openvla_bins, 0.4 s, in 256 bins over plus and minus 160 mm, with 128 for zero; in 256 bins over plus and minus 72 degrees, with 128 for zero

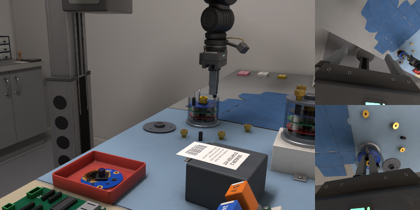R 171 -45 943, -1 97 26, -42 23 -88, 10. L 356 -457 1254, -1 97 26, -18 25 -95, 110. Base. Camera 1130, 1 -97 -26

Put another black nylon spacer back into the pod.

128 135 130 128 128 128 18 128 128 128 128 128 128 255 128 128 128
